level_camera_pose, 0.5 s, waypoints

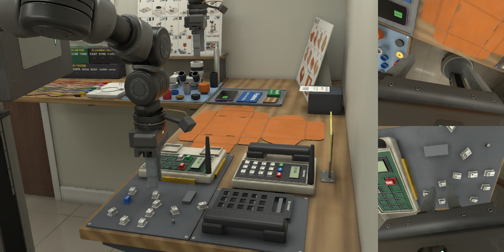R -92 393 837, 0 100 1, -16 0 -99, 24. L 26 210 1455, 0 100 0, -15 0 -99, 110. Base. Camera 1240, -1 31 95, 100 5 0
R477598459500600501484500401024 L506553614500600500485500401110 B500500500

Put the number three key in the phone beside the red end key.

R477601458500600500484500401024 L507553614 B500500501
